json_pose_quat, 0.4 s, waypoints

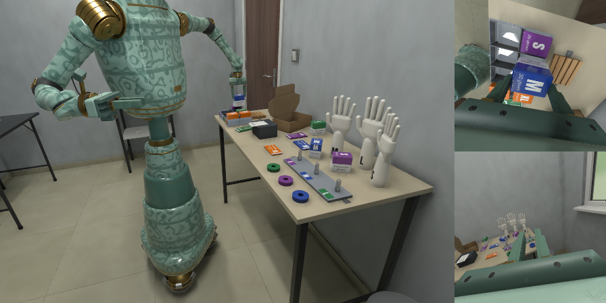R 286 -416 377, 94 33 1, 33 -94 1, 20. L 208 639 163, 6 -8 -99, 80 60 0, 72. Base. Camera 756 -936 525, -35 84 -43, 93 36 -5
{"right": {"position": [0.286, -0.416, 0.377], "rotation": [0.114, -0.694, -0.122, -0.701], "gripper": 0.020}, "left": {"position": [0.208, 0.639, 0.163], "rotation": [0.045, 0.448, 0.893, -0.023], "gripper": 0.072}, "base": [0.000, 0.000, 0.000]}

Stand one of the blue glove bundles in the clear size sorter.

{"right": {"position": [0.285, -0.416, 0.377]}, "left": {"position": [0.208, 0.637, 0.132], "gripper": 0.070}}
